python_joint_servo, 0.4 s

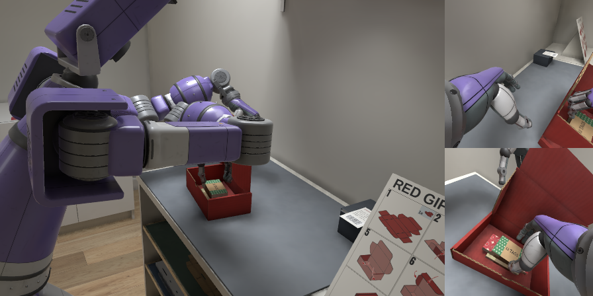R joints 112 6 -97 107 47 -97 110, 457 88 901, 0 0 -100, 99 -14 0, 54, tips 15 12 124, 21 82 126, 4 80 125, -13 81 121. L joints 86 31 -27 64 82 -87 -12, 611 172 968, -30 -40 -87, -80 60 0, 76, tips 15 -1 124, 21 -92 126, 4 -92 125, -12 -93 122. Torso joints 405. Base. Camera -32 -830 1411, 45 81 -37, 88 -48 2
right.servo_j([1.951, 0.106, -1.698, 1.867, 0.819, -1.699, 1.911])
right.gripper.move(0.054)
right.move_thumb(0.015, 0.012, 0.124)
right.move_index(0.021, 0.082, 0.126)
right.move_middle(0.004, 0.080, 0.125)
right.move_ring(-0.013, 0.081, 0.121)
left.servo_j([1.503, 0.537, -0.472, 1.115, 1.438, -1.511, -0.210])
left.gripper.move(0.076)
left.move_thumb(0.015, -0.001, 0.124)
left.move_index(0.021, -0.092, 0.126)
left.move_middle(0.004, -0.092, 0.125)
left.move_ring(-0.012, -0.093, 0.122)
torso.move(0.405)
base.move(0.000, 0.000, 0.000)

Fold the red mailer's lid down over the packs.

right.servo_j([2.004, 0.103, -1.662, 1.895, 0.884, -1.733, 1.914])
left.servo_j([1.503, 0.537, -0.472, 1.116, 1.438, -1.511, -0.210])
